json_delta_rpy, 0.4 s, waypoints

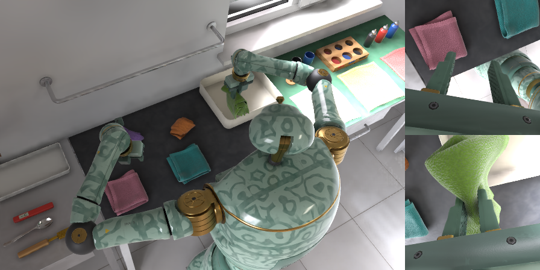R 527 -214 192, 3 0 -100, -2 -100 0, 16. L 390 303 279, 15 -26 -95, -54 -83 14, 45. Base. Camera -288 493 1451, 46 -32 -83, -49 -87 6

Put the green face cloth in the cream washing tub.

{"right": {"position": {"x": 45.3, "y": 6.5, "z": -25.3}, "rotation": {"roll": -0.2, "pitch": -1.1, "yaw": 0.0}, "grip": 0.08}, "left": {"position": {"x": -0.2, "y": -0.1, "z": 0.0}}, "base": {"forward": 0.0, "left": -0.2, "turn_left": 0.0}}
